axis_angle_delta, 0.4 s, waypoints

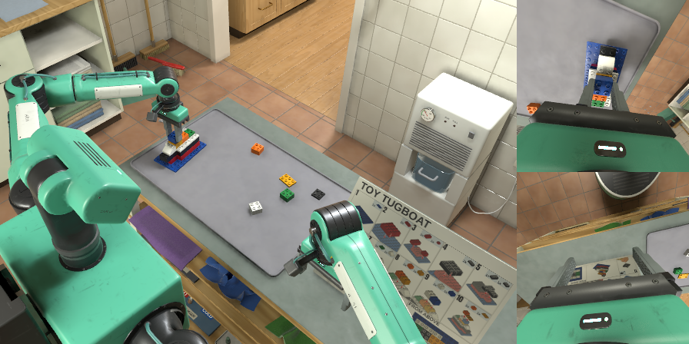R 405 -276 255, 0 0 -100, 0 100 0, 110. L 557 467 98, 0 0 -100, -20 98 0, 31. Base. Camera -74 -566 1158, 49 50 -72, 72 -69 1

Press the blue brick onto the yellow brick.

right position: 0.0 0.0 0.0; rotation: 0.96 0.26 0.06 0.1
left position: -0.1 -0.1 -1.2; rotation: -0.39 0.92 -0.01 0.2; gripper: 1.9
base: 0.0 0.0 0.0
